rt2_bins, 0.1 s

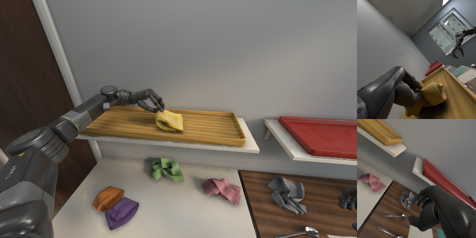R 431 -251 352, 17 4 -98, 96 20 17, 30, tips 15 24 124, 21 69 125, 4 69 125, -13 70 121, -27 71 110. L 535 367 454, 30 -68 -66, -27 61 -75, 3, tips 14 -35 124, 23 -52 126, 4 -54 128, -12 -44 120, -28 -49 109. Base. Head 27 30. Camera 72 42 731, 77 39 -50, 45 -89 0

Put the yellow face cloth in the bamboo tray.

0 128 128 128 128 128 128 173 128 128 128 128 128 128 128 128 128 128 128 128 128 128 128 128 130 125 130 129 128 255 128 128 128 128 128 128 128 128 128 128 128 128 128 128 128 128 128 128 128 128
